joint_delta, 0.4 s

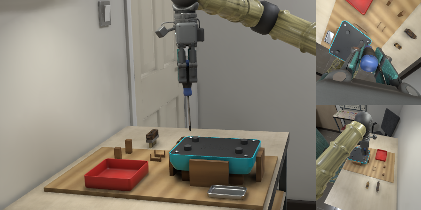R joints 113 33 92 101 -68 -100 -125, 680 -39 1123, 0 0 -100, 26 -96 0, 30. Torso joints 529. Base. Camera 394 1362 1339, 25 -95 -20, -97 -25 -4

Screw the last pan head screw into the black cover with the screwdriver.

R498501496504498505502470 B500500500
